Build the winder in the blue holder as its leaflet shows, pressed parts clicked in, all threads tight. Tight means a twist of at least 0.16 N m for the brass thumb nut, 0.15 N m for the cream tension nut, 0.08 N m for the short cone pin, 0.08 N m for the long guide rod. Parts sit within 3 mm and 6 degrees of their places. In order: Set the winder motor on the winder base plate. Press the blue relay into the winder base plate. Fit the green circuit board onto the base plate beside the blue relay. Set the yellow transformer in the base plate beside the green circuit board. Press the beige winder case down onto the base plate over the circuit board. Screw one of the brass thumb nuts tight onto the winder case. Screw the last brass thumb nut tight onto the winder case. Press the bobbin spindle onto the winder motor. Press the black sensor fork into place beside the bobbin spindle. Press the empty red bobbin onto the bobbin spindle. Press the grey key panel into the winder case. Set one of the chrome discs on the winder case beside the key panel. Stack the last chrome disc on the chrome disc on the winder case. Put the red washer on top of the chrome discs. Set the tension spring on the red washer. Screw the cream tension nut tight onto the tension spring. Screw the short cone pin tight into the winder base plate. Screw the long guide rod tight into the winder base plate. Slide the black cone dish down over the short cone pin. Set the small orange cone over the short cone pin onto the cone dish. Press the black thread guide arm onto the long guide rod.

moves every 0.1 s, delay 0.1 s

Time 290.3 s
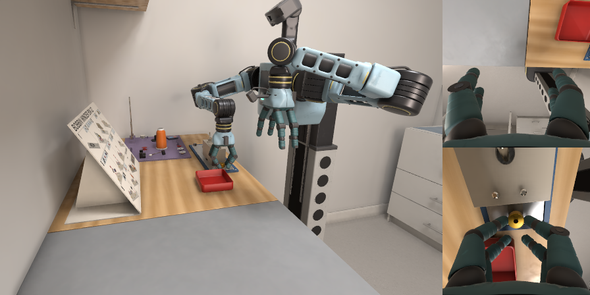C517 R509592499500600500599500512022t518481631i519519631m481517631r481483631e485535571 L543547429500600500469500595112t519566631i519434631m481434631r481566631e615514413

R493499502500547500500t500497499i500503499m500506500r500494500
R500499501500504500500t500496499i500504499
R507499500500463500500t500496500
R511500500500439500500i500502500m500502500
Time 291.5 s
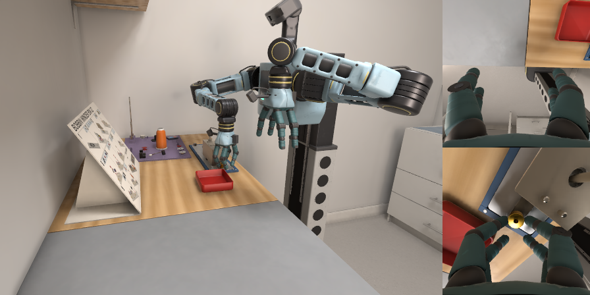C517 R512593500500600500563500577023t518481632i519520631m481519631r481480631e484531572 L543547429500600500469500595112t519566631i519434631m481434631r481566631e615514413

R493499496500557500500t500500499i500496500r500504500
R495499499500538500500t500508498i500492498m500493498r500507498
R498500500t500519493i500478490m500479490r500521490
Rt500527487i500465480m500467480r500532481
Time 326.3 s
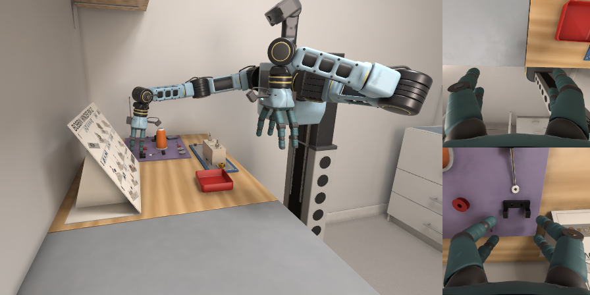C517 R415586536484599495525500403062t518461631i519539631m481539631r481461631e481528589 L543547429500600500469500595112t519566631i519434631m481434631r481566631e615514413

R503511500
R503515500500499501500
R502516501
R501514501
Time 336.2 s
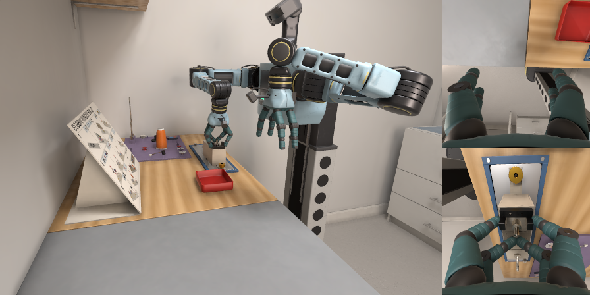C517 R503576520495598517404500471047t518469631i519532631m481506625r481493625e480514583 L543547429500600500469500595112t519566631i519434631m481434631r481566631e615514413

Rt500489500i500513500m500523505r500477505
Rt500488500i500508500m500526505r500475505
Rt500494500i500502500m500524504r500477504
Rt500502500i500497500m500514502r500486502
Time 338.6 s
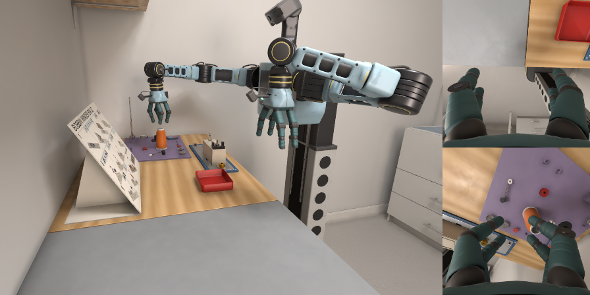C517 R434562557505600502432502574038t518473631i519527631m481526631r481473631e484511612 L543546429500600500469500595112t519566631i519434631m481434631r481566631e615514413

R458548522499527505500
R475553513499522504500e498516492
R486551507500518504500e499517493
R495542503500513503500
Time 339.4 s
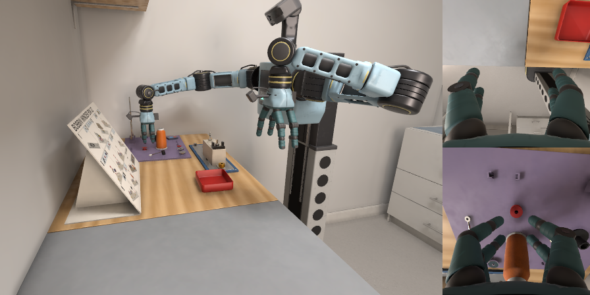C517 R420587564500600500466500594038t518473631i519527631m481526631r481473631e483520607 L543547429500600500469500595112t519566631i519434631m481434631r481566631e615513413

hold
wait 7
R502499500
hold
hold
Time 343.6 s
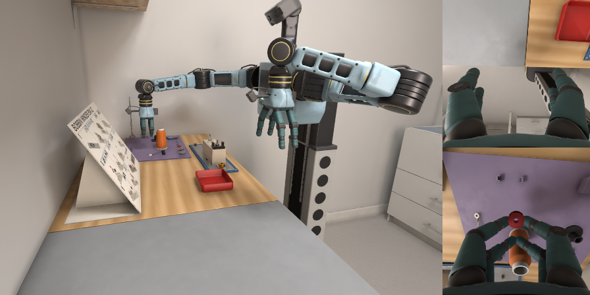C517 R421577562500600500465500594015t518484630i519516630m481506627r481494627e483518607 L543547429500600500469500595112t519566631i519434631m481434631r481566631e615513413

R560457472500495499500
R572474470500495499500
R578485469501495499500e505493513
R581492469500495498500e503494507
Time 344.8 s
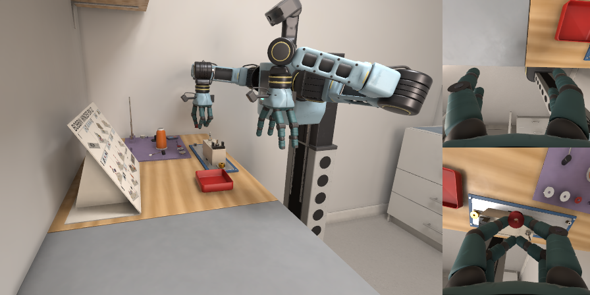C517 R487560531498600501450499587015t518484630i519516630m481506627r481494627e483509607 L543547429500600500469500595112t519566631i519434631m481434631r481566631e615514413

R553515481499497498500
R536520487
R522522493
R511517498
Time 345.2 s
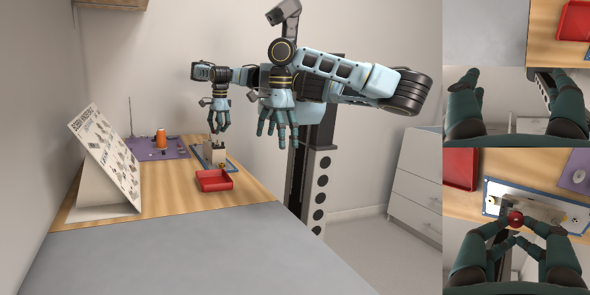C517 R505565522499600500447499585015t518484630i519516630m481506627r481494627e481508595 L543547429500600500469500595112t519566631i519434631m481434631r481566631e615514413

R505511500
hold
hold
hold
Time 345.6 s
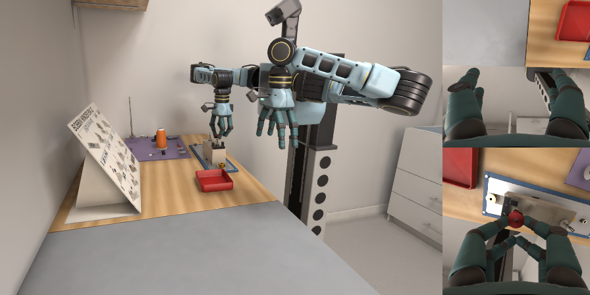C517 R507569522500600500447500585015t518484630i519516630m481506627r481494627e480511593 L543547429500600500469500595112t519566631i519434631m481434631r481566631e615514413

hold
hold
hold
Ri500482492
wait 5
R500500502
hold
hold
hold
hold
R501500501
R501501501
R501502501
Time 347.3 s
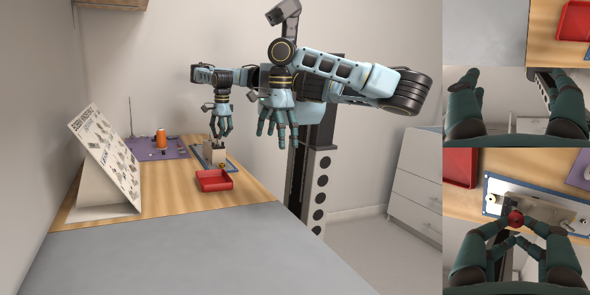C517 R507569522500600500447500585015t518484630i519515630m481506627r481494627e480511594 L543547429500600500469500595112t519566631i519434631m481434631r481566631e615514413

R501503501
R501503501
R500503501
R500502501
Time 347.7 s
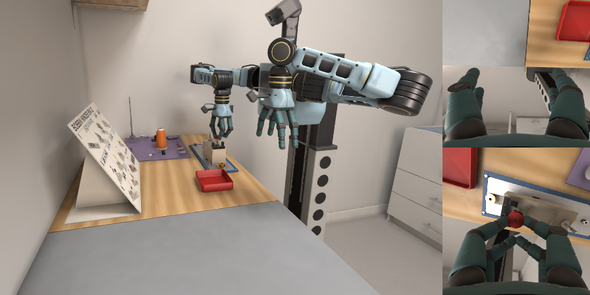C517 R507570522500600500447500585015t518484630i519515630m481506627r481494627e480511593 L543547429500600500469500595112t519566631i519434631m481434631r481566631e615514413

hold
hold
R501500502
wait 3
R500504501501499500500
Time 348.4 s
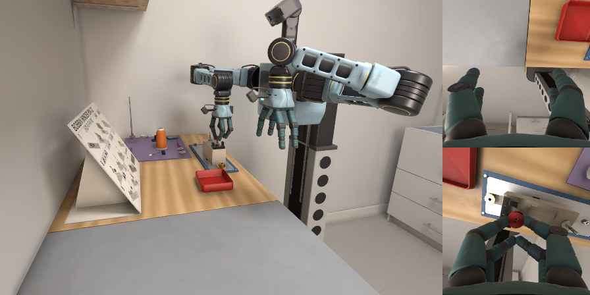C517 R507570522500600500447500585015t518484630i519515630m481506627r481494627e480512594 L543547429500600500469500595112t519566631i519434631m481434631r481566631e615514413

R500509501
R500510501
R500509501
R500506501
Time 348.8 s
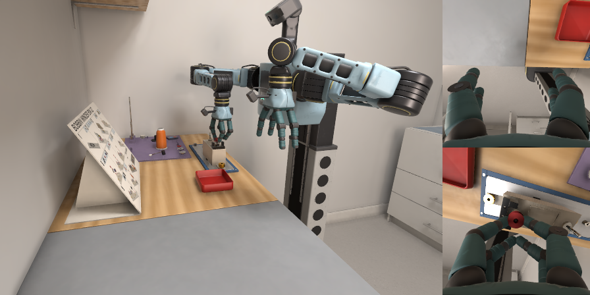C517 R507573522500600501446499584015t518484630i519515630m481506627r481494627e480512593 L544547429500600500469500595112t519566631i519434631m481434631r481566631e615514413

R501504501
R501504501
R501504501
R500504502
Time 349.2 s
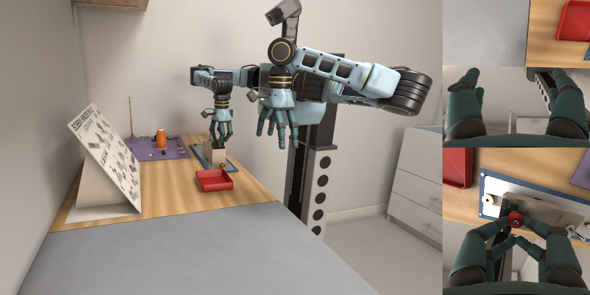C517 R507574522500600501446499584015t518484630i519515630m481506627r481494627e480513593 L543547429500600500469500595112t519566631i519434631m481434631r481566631e615514413

R500504502
R500505502
R500505501
R500505501
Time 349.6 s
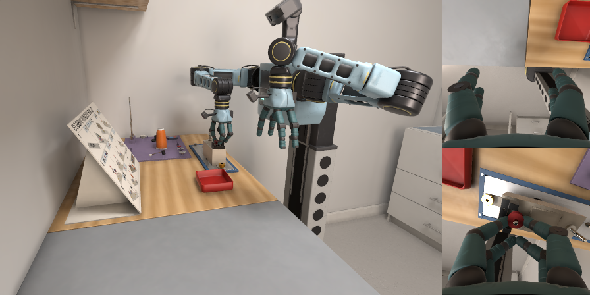C517 R507575522500600500446499584015t518484630i519515630m481506627r481494627e480514593 L544547429500600500469500595112t519566631i519434631m481434631r481566631e615514413

hold
hold
R500501502t501516493i500475487m500485491r500515491
R500499502t500514495i500479490m500487493r500513493
R500498502t500504499i500493498m500496498r500504498
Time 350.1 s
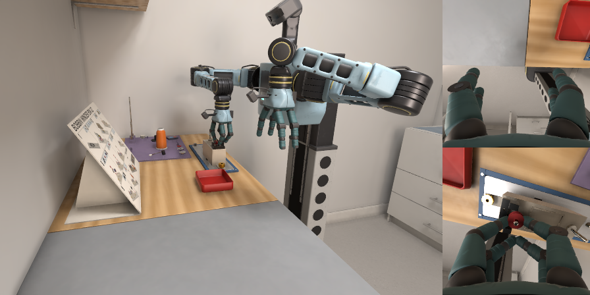C517 R507575522499600500446499584014t518485630i519515630m481505627r481494627e480514593 L544547429500600500469500595112t519566631i519434631m481434631r481566631e615514413

Rt500498500i500501500m500502500r500498500
Rt500497500i500503500m500504501r500496501
Rt500495500i500505500m500505501r500495501
Rt500493500i500508500m500512502r500489502
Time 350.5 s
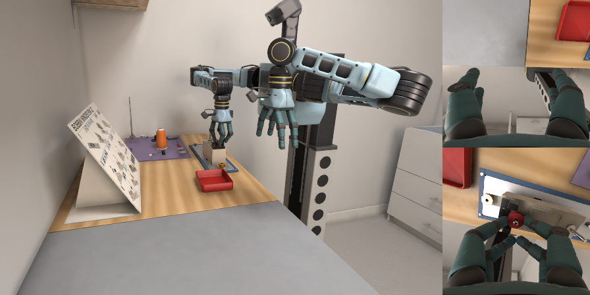C517 R507575522500600501446499584020t518481630i519518630m481508627r481491627e480514593 L543547429500600500469500595112t519566631i519434631m481434631r481566631e615514413

Rt500492501i500506501m500513503r500488503
Rt500497501m500511503r500489503
R500500501m500507502r500493502
Rt500502500m500504501r500496501
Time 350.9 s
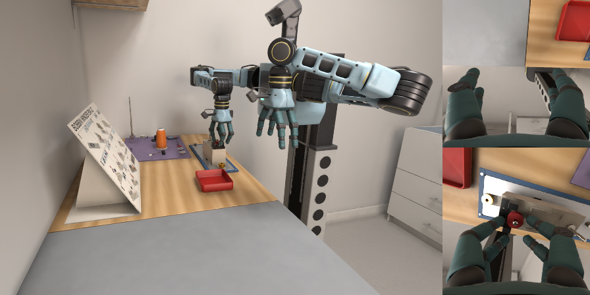C517 R507575522500600501446499584033t518474631i519524631m481520630r481480630e480514593 L543547429500600500469500595112t519566631i519434631m481434631r481566631e615514413

Rm500503500
Rm500502500r500498500
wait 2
R501486501t500490500i500510500m500510500r500490500
R499474504499500500500r500490500
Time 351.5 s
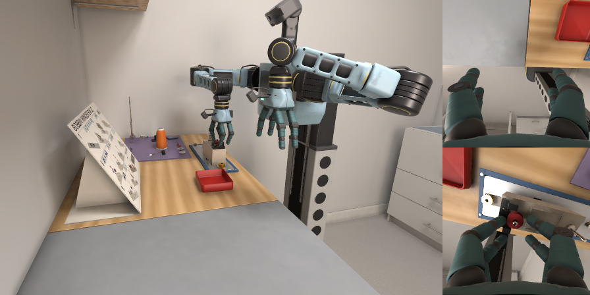C517 R507575522500600501446499584032t518476631i519524631m481524631r481476631e480514593 L543547429500600500469500595112t519566631i519434631m481434631r481566631e615514413

R489465516
R477467531
R463479549
R454493560
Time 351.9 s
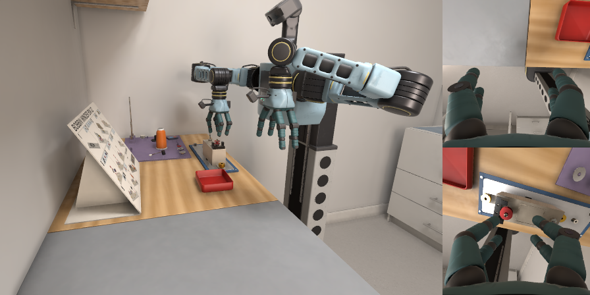C517 R504566525500600500446500584051t518466631i519533631m481533631r481467631e481510599 L544547429500600500469500595112t519566631i519434631m481434631r481566631e615514413

R450505567
R448511569e534507571
R448513569
R448514569
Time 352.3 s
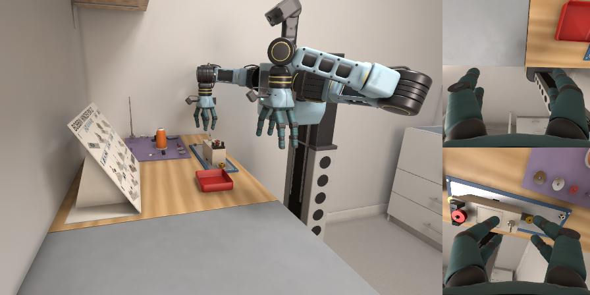C517 R487565548500600499446501584051t518466631i519534631m481533631r481466631e490512623 L543546429500600500469500595112t519566631i519434631m481434631r481566631e615514413

R448515570
R448515570501501501500
R448514570
R448514570
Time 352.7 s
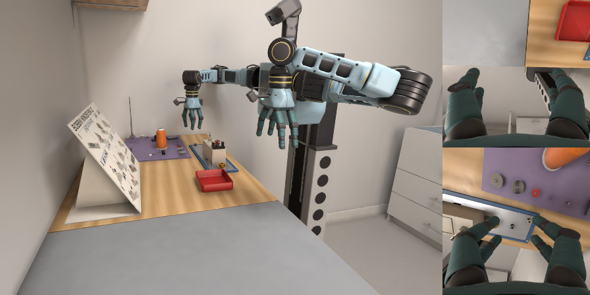C517 R471570571501600499446501584051t518466631i519534631m481533631r481466631e503514639 L543547429500600500469500595112t519566631i519434631m481434631r481566631e615514413

R448514569
R448515569
R450516566
R454518563
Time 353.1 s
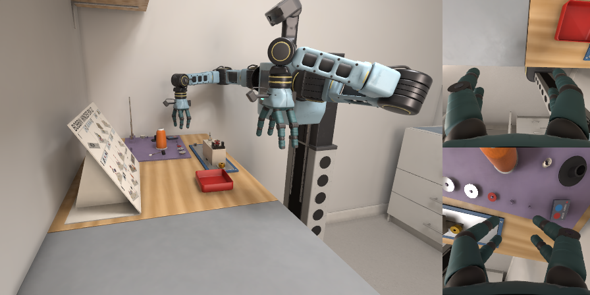C517 R455575594501600499447502585051t518466631i519534631m481533631r481466631e511515645 L543546429500600500469500595112t519566631i519434631m481434631r481566631e615514413

R461522554
R468525544
R478526530
R487524518
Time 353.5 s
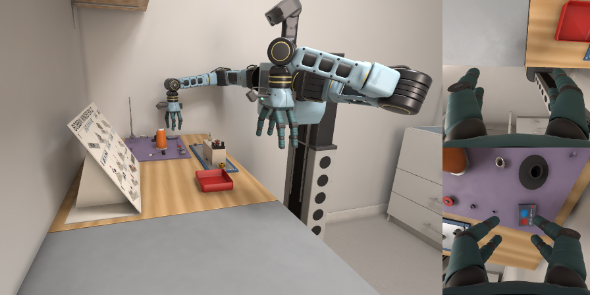C517 R442582611501600499447502585051t518466631i519534631m481533631r481466631e511516645 L543546429500600500469500595112t519566631i519434631m481434631r481566631e615514413

R494518509
R498511504
Re499498500
hold
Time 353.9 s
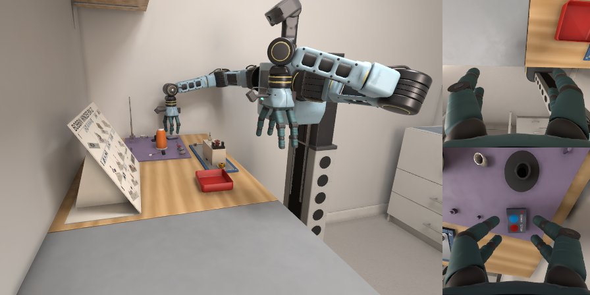C517 R440587614500600499447501585051t518466631i519534631m481533631r481466631e509518644 L543546429500600500469500595112t519566631i519434631m481434631r481566631e615514413

hold
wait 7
R501499499
hold
hold
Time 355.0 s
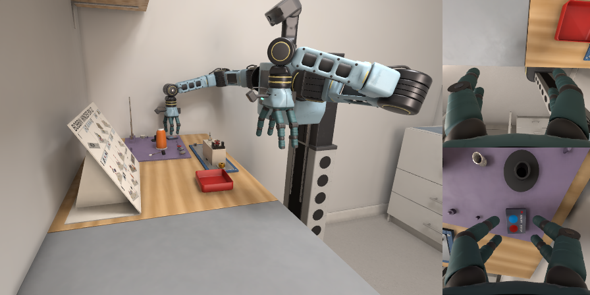C517 R440588614500600500447500585051t518466631i519534631m481533631r481466631e509517644 L543546429500600500469500595112t519566631i519434631m481434631r481566631e615514413

hold
R501505500
R502511501
R502515501
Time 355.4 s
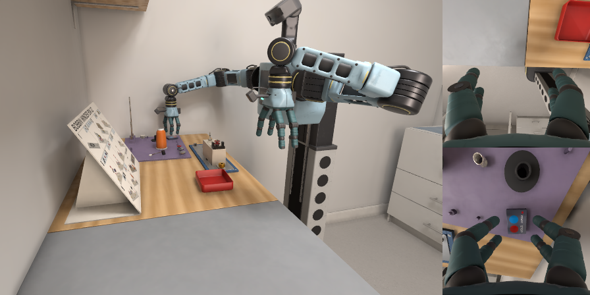C517 R440588614500600500447500585051t518466631i519534631m481533631r481466631e509517643 L543546429500600500469500595112t519566631i519434631m481434631r481566631e615514413

R501516501
R501514500
R501512500
R501508500
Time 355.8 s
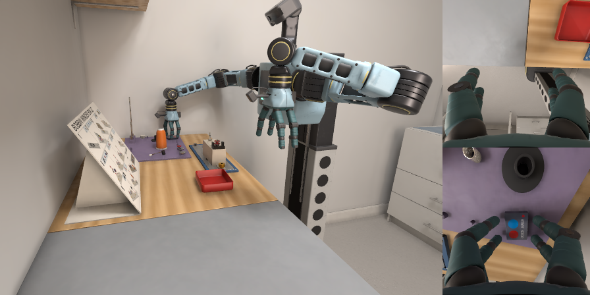C517 R440594614500600500447500585051t518466631i519534631m481533631r481466631e508518643 L543546429500600500469500595112t519566631i519434631m481434631r481566631e615514413

hold
R501502500
hold
Rt500506500i500494500m500494500r500506500
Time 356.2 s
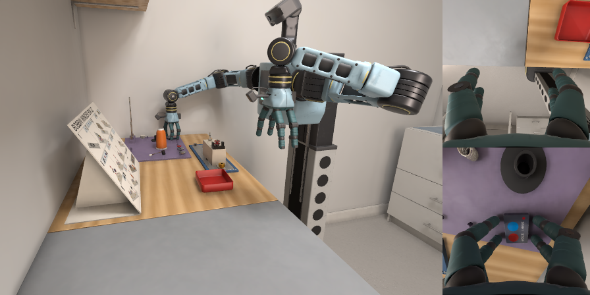C517 R440595614500600500447500585051t518466631i519534631m481533631r481466631e508519643 L543546429500600500469500595112t519566631i519434631m481434631r481566631e615514413

Rt500503500i500495500m500495500r500505500
Rt500514497i500479495m500479495r500521495
Rt500505500i500495500m500495500r500505500
Rt500501500i500500501m500501500r500499500
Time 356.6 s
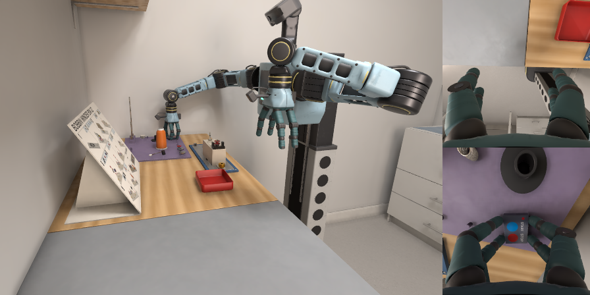C517 R440595614500600500447500585036t518473630i519525630m481526630r481474630e508519643 L543546429500600500469500595112t519566631i519434631m481434631r481566631e615514413

Rt500511497i500483495m500483495r500518495
Rt500523492i500464484m500465485r500535485
Rt500530487i500455474m500455475r500545475
Rr500543475
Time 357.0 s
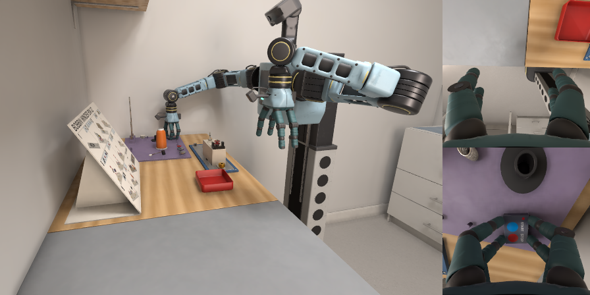C517 R440595614500600500447500585034t518475630i519524631m481525630r481475630e508519643 L543546429500600500469500595112t519566631i519434631m481434631r481566631e615514413

Rt500528488i500458475m500458476r500542476
Ri500458476m500459477r500541477
Rt501527489i500459477m500459478r500541478
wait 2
R501489500t500526490i500460478m500460479r500540479
R503479497501498500500
R509467489501494500500
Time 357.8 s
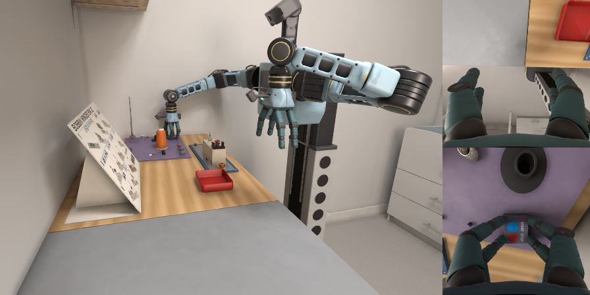C517 R440595614500600500447500585033t519475630i519524631m481525630r481475630e508519643 L543546429500600500469500595112t519566631i519434631m481434631r481566631e615514413

R518462477501489500500
R530463462500484500500
R539467450500479500500
R546473442500475499500t500525490
